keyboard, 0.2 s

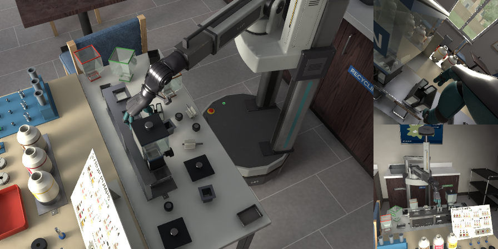R -190 1093 832, 1 100 1, -89 1 -45, 67, tips 15 7 122, 24 88 123, 6 89 123, -9 31 77, -18 32 68. Base. Camera 1322, -1 80 60, 100 1 0

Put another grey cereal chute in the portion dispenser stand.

> d33 r13 w1 e2 z5 thumb 0 -3 0 index 0 3 0 middle 0 3 0 little 0 0 2
